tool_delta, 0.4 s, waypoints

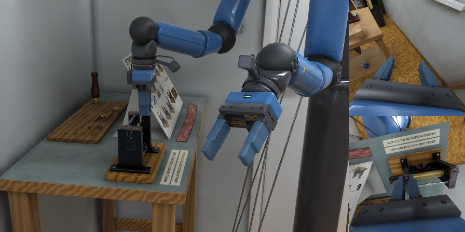R -79 362 1112, 1 100 0, -13 0 -99, 15. L 93 282 638, -48 57 -66, -72 18 67, 66. Base. Camera 514, 0 32 95, 100 -1 0

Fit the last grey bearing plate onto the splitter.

R499500502501500500515 L500501500499499500500 B500500500
